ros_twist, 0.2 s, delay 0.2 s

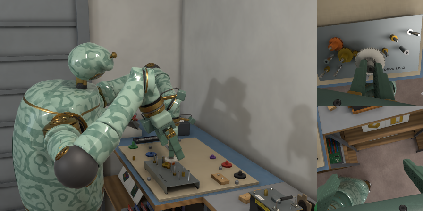R 399 -293 316, 39 14 -91, 34 -94 0, 110. L 417 148 129, 0 0 -100, 0 -100 0, 13. Base. Camera 361 -1271 680, 0 97 -24, 100 0 0

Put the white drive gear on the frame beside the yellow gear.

right_twist: {linear: {x: 0.000, y: 0.000, z: 0.000}, angular: {x: 0.00, y: 0.00, z: 0.00}}
right_gripper: {position: 0.110}
left_twist: {linear: {x: 0.003, y: 0.000, z: -0.024}, angular: {x: 0.00, y: 0.00, z: 0.00}}
left_gripper: {position: 0.000}
cmd_vel: {linear: {x: 0.000, y: 0.000}, angular: {z: 0.00}}
